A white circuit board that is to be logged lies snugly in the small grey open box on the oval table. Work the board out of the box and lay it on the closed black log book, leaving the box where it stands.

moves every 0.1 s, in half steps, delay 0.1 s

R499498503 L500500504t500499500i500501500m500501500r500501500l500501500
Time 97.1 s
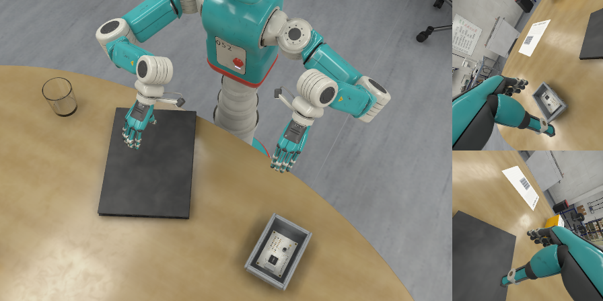C560 R460712381500600500451500413063t510492581i514569582m503570583r492570580l481569568e441696439 L536696362500600500549500587064t510508581i514431582m503430583r492430580l481431568e585692396

R496498504 L502512495499502498500t500488501i500512501m500512500r500512500l500509504
R488496508 L505532479496504497500t500486501i500513501
R480492510 L511556463496506497500t500487500i500512500m500512500r500511500l500508503
R476490510 L514576453496508496500t500490500i500510500m500512500r500512500l501515501
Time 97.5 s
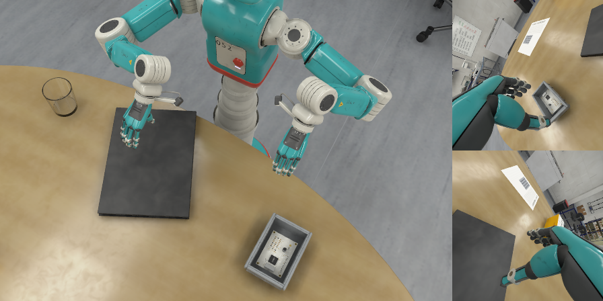C560 R458712382500600500450500413063t510492581i514569582m503570583r492570580l481569568e440696439 L537701359501600499551500586045t510496582i514442583m503441583r492440580l481439571e586692397

R471490510 L517588445496510493500t500489500i500510500m500512500r500512500
R468488512 L517592440495512494500t500493500i500505500m500505500r500508500l500505500
R464488513 L517592440495512494500t500495500i500505500m500505500r500505500l500503500
R462486514 L517592440495510494500t500494499i500506499
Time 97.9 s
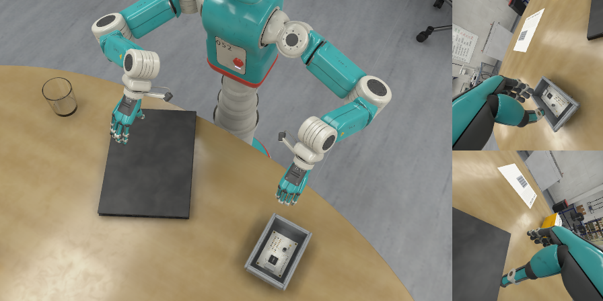C560 R452710383500600500451500413063t510492581i514569582m503570583r492570580l481569568e438695442 L541719347505600496558500582024t510486582i514452583m503452583r492452580l482451572e587695399

R459486516 L516590443495510494500t502478492i500514496m500508498
R458484514 L515586445495510494500t500499500i500501500m500501500
R458484514 L513572454496510496500
R458484514 L510554466496508496500t499511503
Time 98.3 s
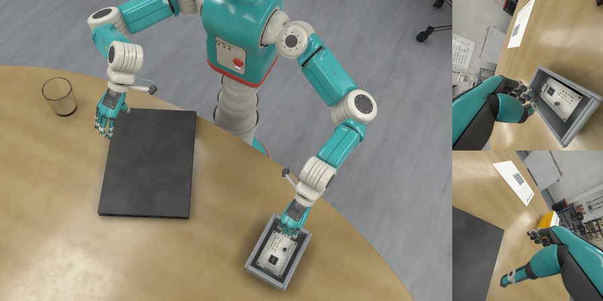C560 R444707386500600500451500413063t510492581i514569582m503570583r492570580l481569568e435694447 L544738334509599492563500577007t511475580i514459582m503456582r492454580l482453572e582704396

R461486515 L505534479
R462486514 L503516492i500499500
R467488514 L502504499
R470490512
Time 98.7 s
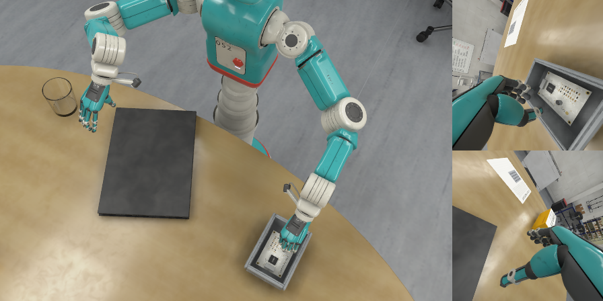C560 R436704388500600500451500413063t510492581i514569582m503570583r492570580l481569568e433693450 L545745329511599491565500576019t510483582i514455583m503455583r492454580l482453572e577708394

R474492511 L499498503
R478492509
R484494508
hold
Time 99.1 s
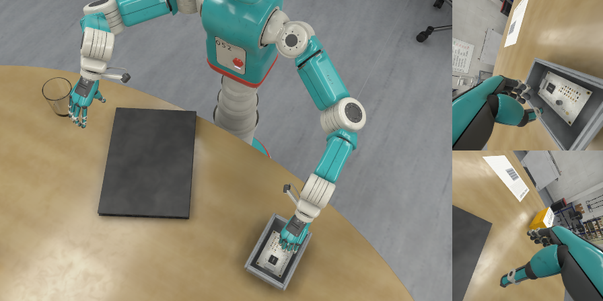C560 R431703389500600500451500413063t510492581i514569582m503570583r492570580l481569568e432692452 L545745329511599491565500576019t510483582i514455583m503455583r492454580l482453572e576708394

hold
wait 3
R500498504 L500496504
L501496506
hold
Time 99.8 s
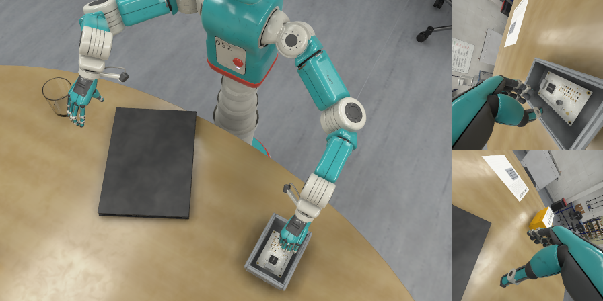C560 R430702390500600500451500413063t510492581i514569582m503570583r492570580l481569568e432692453 L545745329510599491565500576019t510483582i514455583m503455583r492454580l482453572e577708394

hold
R500500504 L500498504
hold
L500502504
L501522502
L502542499
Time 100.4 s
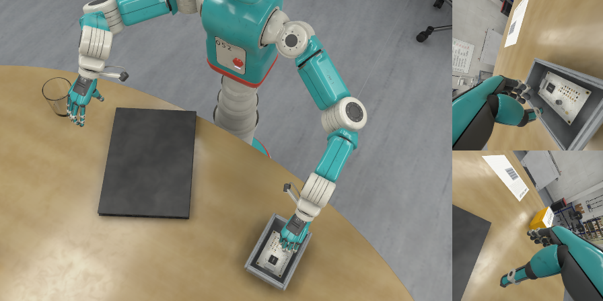C560 R430702390500600500451500413063t510492581i514569582m503570583r492570580l481569568e432692453 L545745330510599491565500576019t510483582i514455583m503455583r492454580l482453572e577708394

L502552499
L501550502
L500544504
L500536504
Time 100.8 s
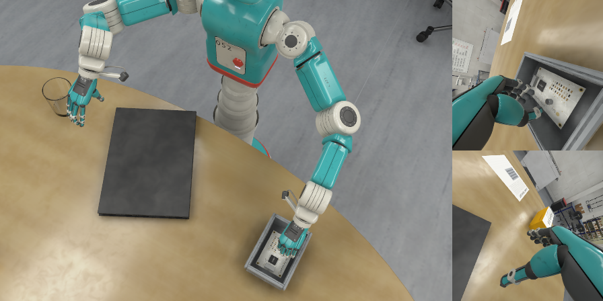C560 R430702390500600500451500413063t510492581i514569582m503570583r492570580l481569568e432692453 L546754329510599491565500576019t510483582i514455583m503455583r492454580l482453572e574712394

L500528504
L500520504
L500510504
hold
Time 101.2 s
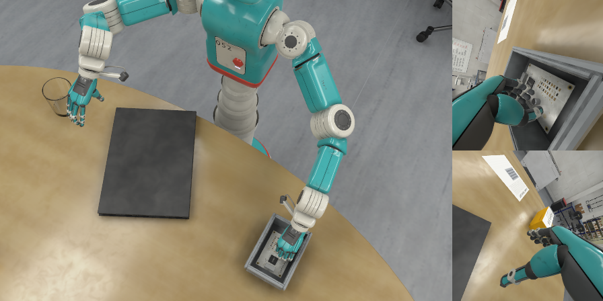C560 R430702390500600500451500413063t510492581i514569582m503570583r492570580l481569568e432692453 L546761329510599491565500576019t510483582i514455583m503455583r492454580l482453572e572715394

hold
L499498503
hold
hold
hold
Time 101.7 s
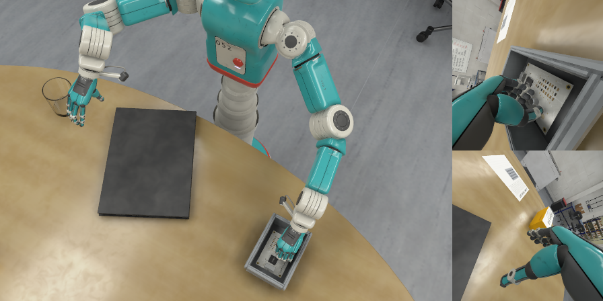C560 R430702390500600500451500413063t510492581i514569582m503570583r492570580l481569568e432692453 L546762329510599491565500576019t510483582i514455583m503455583r492454580l482453572e571715394

Lt500495500i500505500m500505500r500506500l500505500
hold
Lt500495500i500506500m500506500r500506500l500505500
Lt500496500i500506500m500506500r500506500l500505500
Lt500496500i500506500m500506500r500506500l500505500
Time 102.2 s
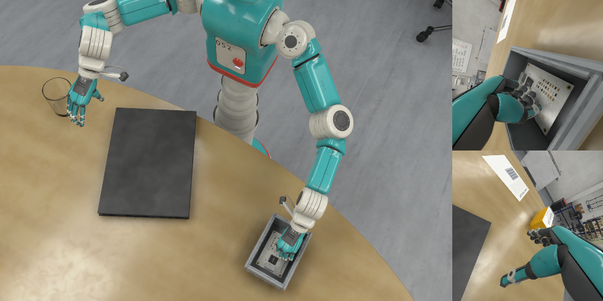C560 R430702390500600500451500413063t510492581i514569582m503570583r492570580l481569568e432692453 L546762329510599491565500576009t510479582i514460583m503460583r492460581l482458572e571715394

Li500506500m500506500r500506500l500505500
Lt500497499i500504499m500501499r500506499l500507500
Lt501491497i499504498m500501498
L502494504
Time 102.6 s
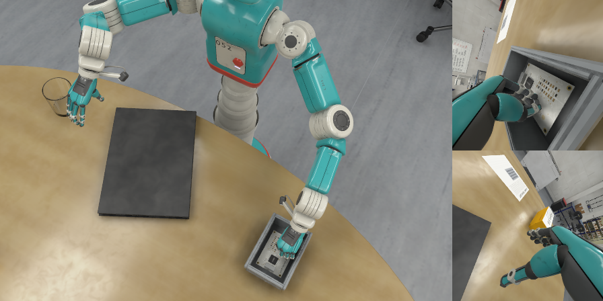C560 R430702390500600500451500413063t510492581i514569582m503570583r492570580l481569568e432692453 L546762329510599491565500576004t510478583i514464584m503464583r492468580l481466572e571715394

L502484504i500504498m500503499r500502500l501503500
L500470504t501494498i500505498
L500458504i500506498
L500446504r500501500
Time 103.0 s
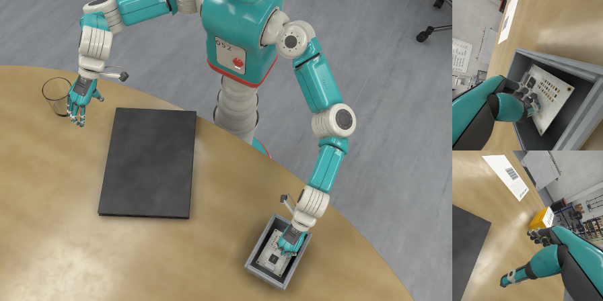C560 R430702390500600500451500413063t510492581i514569582m503570583r492570580l481569568e432692453 L546758329511599491565500576003t510476582i514463583m502464583r492470580l482469572e572714394

L500436504
L500432504
L500434504
L499448503t500492498
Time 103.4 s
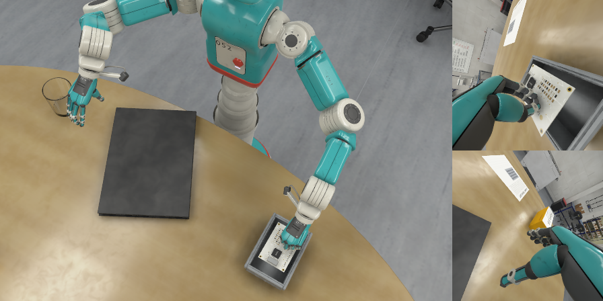C560 R430702390500600500451500413063t510492581i514569582m503570583r492570580l481569568e432692453 L546745329511599491565500576003t510477582i514463583m502464583r492471580l482470572e576709394

L499474503i499506498
L500492504
L500498504t501492498
hold
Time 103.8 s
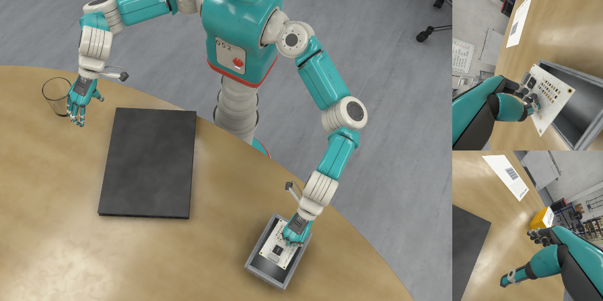C560 R430702390500600500451500413063t510492581i514569582m503570583r492570580l481569568e432692453 L546740329511599491565500576003t509476582i514463583m502464583r492471580l482470572e577707394

L496498506
L482498518500502500500
L464498531500504500500
L447500546501506502500
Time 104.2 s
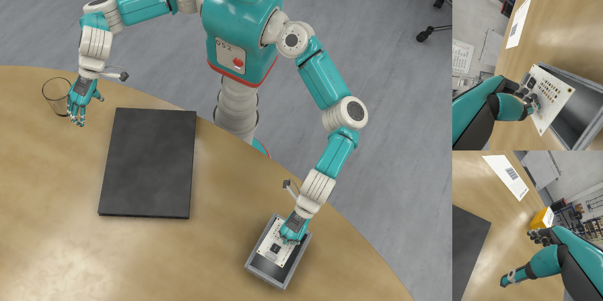C560 R430702390500600500451500413063t510492581i514569582m503570583r492570580l481569568e432692453 L543741331510599491566500575003t509476582i514463583m502464583r492471580l482470572e577707394

L435500557499506503500e501504502
L421500566499506503500
L415500571499508503500
L411500573502508504500
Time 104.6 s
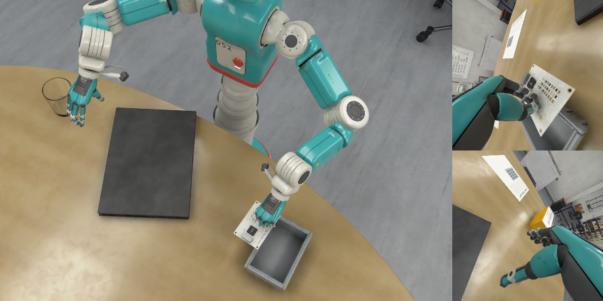C560 R430702390500600500451500413063t510492581i514569582m503570583r492570580l481569568e432692453 L529741342509599490569501572003t509476582i514463583m502464583r492471580l482470572e578708395

L413498572502508504500
L413498572499508503500
L412500575499508503500
R502498504 L412500575499508503500
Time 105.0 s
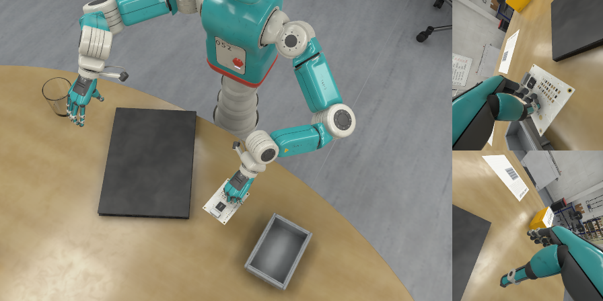C560 R430702390500600500451500413063t510492581i514569582m503570583r492570580l481569568e432692453 L511741357506599490573502568003t509476582i514463583m502464583r492471580l482470572e572713394

L413500572501508502500
L413500572502508504500
L413500572500508504500
L413500572499508503500
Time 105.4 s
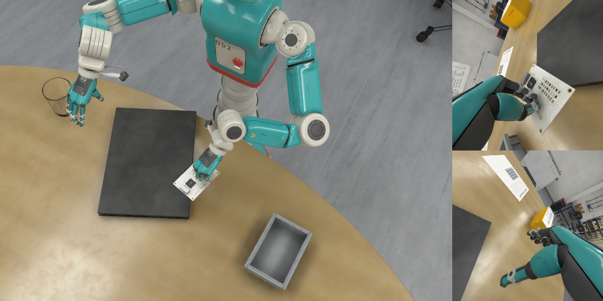C560 R430702390500600500451500413063t510492581i514569582m503570583r492570580l481569568e432692453 L492741372504599490577504564003t509476582i514463583m502464583r492471580l482470572e558720393

L415500571499508503500
L420502569501506502500
L425506564502506504500e426504517
L436516554
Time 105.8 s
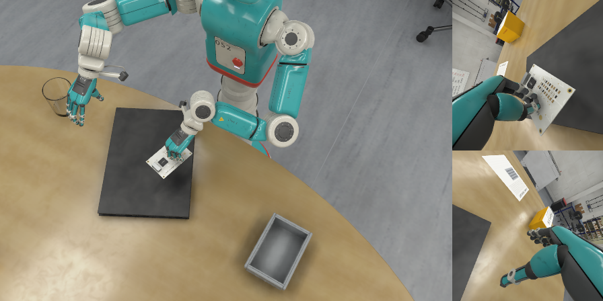C560 R430702390500600500451500413063t510492581i514569582m503570583r492570580l481569568e432692453 L474742386502599490580505560003t509476582i514463583m502464583r492471580l482470572e541725396

L450530543499504503500
L468544529
L482550518
L494548510
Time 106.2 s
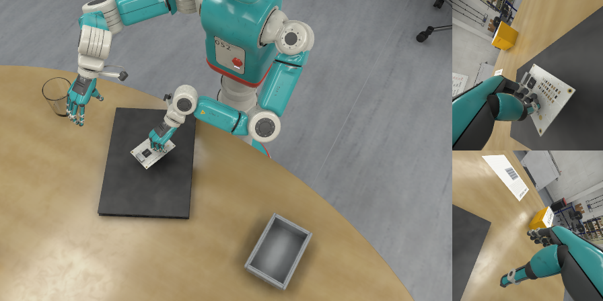C560 R430702390500600500451500413063t510492581i514569582m503570583r492570580l481569568e432692453 L464749394500599490581506558003t509476582i514463583m502464583r492471580l482470572e531726400

L500540504500500500500
L503530501
L503520501
L503510501
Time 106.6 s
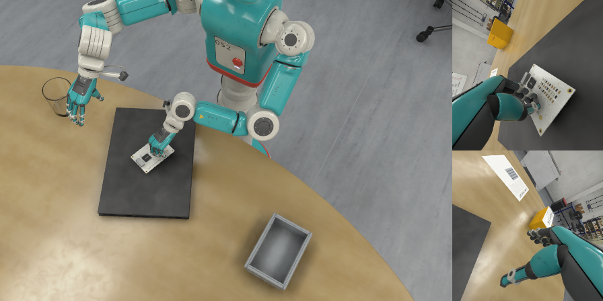C560 R430702390500600500451500413063t510492581i514569582m503570583r492570580l481569568e432692453 L463757395500599490581506558003t509476582i514463583m502464583r492471580l482470572e531729403

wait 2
Lt501494498i500505498
Lt500498500i500502500m500501500
Lt500501500i500499500m500499500r500499500l500499500
Lt500503500i500497500m500497500r500496500l499497501
Lt500505499i500495499m500495499r500494500l500495500
Lt500508499i500490499m500490499r499486500l500485500
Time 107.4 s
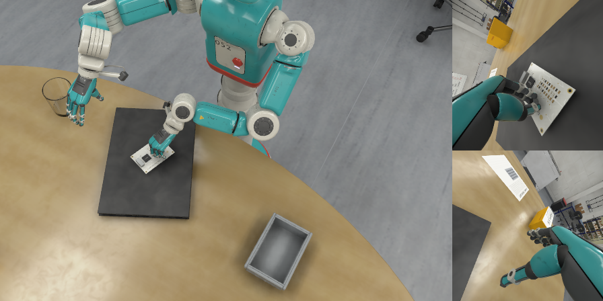C560 R430702390500600500451500413063t510492581i514569582m503570583r492570580l481569568e432692453 L463758395500599490581506558006t509478583i514462584m502463583r492470580l482469573e532729404

Lt501508500i500493500m500493500l500488500
Lt501504500i500497500r500490500l500492500
L503496501m501500500l500496499
L503482501r501498500
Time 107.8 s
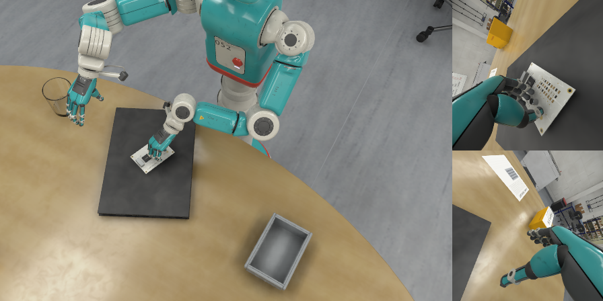C560 R430702390500600500451500413063t510492581i514569582m503570583r492570580l481569568e432692453 L463758395500599490581506558021t510485582i514454583m502454583r491456580l482456573e532729404

L503464501t500499500
L505444502t500498500
L510432506
L521426514
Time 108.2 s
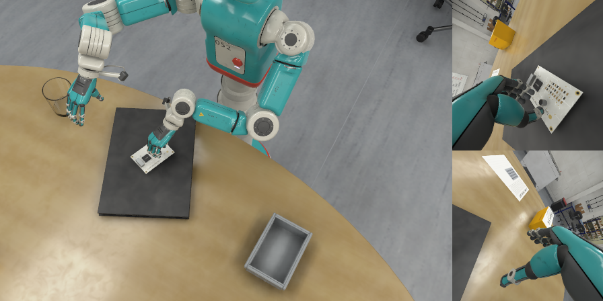C560 R430702390500600500451500413063t510492581i514569582m503570583r492570580l481569568e432692453 L464752395500599490581506558020t510484582i514455583m503455583r492455580l482454572e531728402

L534426523e499482480
L539438525e504484482
L537456524e505484484
L523476515
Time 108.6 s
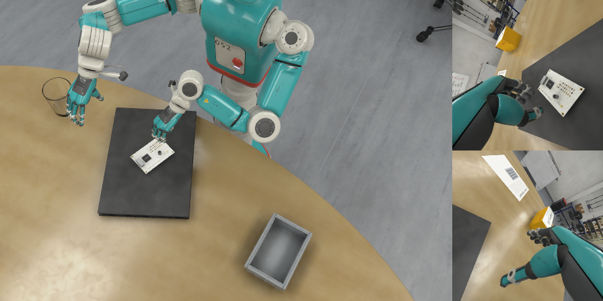C560 R430702390500600500451500413063t510492581i514569582m503570583r492570580l481569568e432692453 L469737398500599490581506558019t510483582i514455583m503455583r492455580l482454572e531725399

hold
hold
hold
hold
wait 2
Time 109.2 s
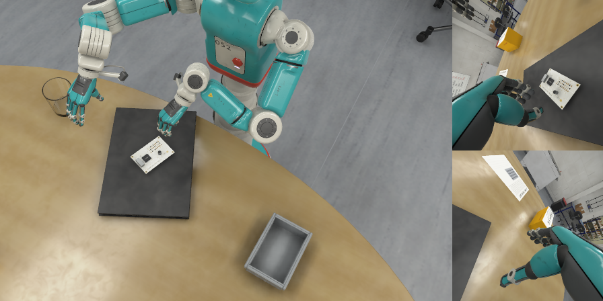C560 R430702390500600500451500413063t510492581i514569582m503570583r492570580l481569568e432692453 L472734400500599490581506558019t510483582i514455583m503455583r492455580l482454572e531724397

L504500500
hold
hold
hold
hold
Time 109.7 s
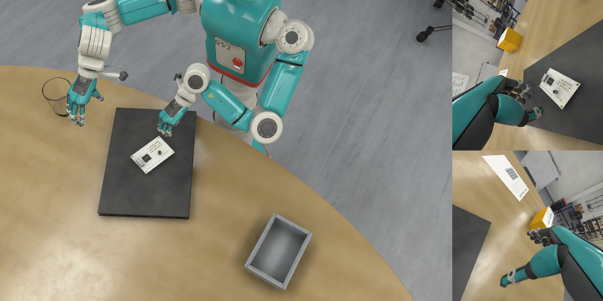C560 R430702390500600500451500413063t510492581i514569582m503570583r492570580l481569568e432692453 L472735400500599490581506558019t510483582i514455583m503455583r492455580l482454572e531724397

hold
hold
hold
hold
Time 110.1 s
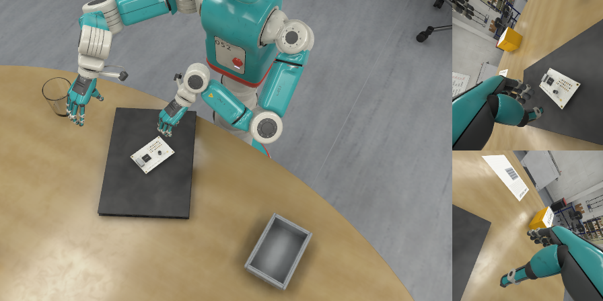C560 R430702390500600500451500413063t510492581i514569582m503570583r492570580l481569568e432692453 L472735400500599490581506558019t510483582i514455583m503455583r492455580l482454572e531724397

hold
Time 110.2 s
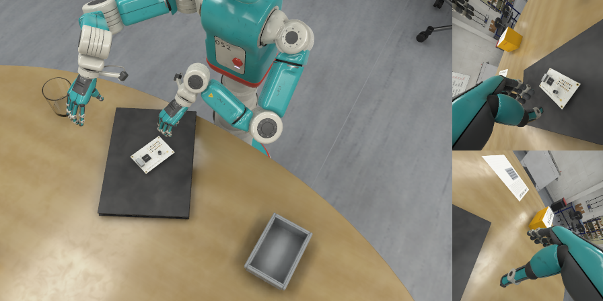C560 R430702390500600500451500413063t510492581i514569582m503570583r492570580l481569568e432692453 L472735400500599490581506558019t510483582i514455583m503455583r492455580l482454572e531724397

hold
hold
hold
hold
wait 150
done
